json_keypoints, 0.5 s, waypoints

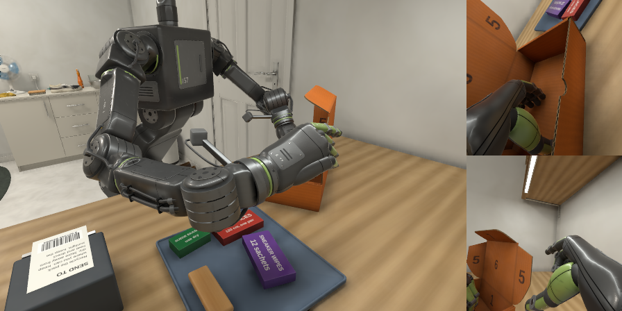R 551 -305 181, 18 88 -44, 62 25 74, 61, tips 15 -5 125, 15 99 126, 6 43 74, -10 41 66, -21 39 60. L 457 -52 17, 12 8 -99, -63 77 -1, 74, tips 12 -1 124, 21 -94 125, 4 -87 125, -12 -90 121, -27 -91 109. Base. Camera 610 -737 349, -42 83 -38, 90 44 -3
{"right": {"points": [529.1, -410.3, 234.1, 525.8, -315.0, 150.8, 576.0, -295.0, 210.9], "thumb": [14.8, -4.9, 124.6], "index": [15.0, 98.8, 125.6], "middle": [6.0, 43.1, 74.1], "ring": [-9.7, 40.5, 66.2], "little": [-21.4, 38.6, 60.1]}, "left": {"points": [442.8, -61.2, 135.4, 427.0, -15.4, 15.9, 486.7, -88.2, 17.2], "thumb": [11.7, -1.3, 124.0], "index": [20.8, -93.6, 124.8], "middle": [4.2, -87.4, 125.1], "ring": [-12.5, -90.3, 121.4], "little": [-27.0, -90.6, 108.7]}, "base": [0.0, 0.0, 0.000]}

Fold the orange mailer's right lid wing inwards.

{"right": {"points": [568.8, -412.4, 206.4, 548.7, -308.9, 136.3, 618.2, -300.0, 175.8], "thumb": [15.0, -5.4, 124.4], "index": [15.2, 98.0, 125.2], "middle": [6.0, 43.7, 74.3], "little": [-21.3, 38.5, 60.2]}, "left": {"points": [443.4, -56.9, 114.9, 430.7, -15.1, -3.7, 481.5, -76.2, -4.1], "thumb": [15.4, -10.7, 124.9], "index": [20.7, -86.1, 125.8], "middle": [4.2, -87.7, 125.1], "ring": [-12.5, -90.2, 121.3], "little": [-27.4, -92.1, 108.1]}, "base": [0.0, 0.1, 0.000]}
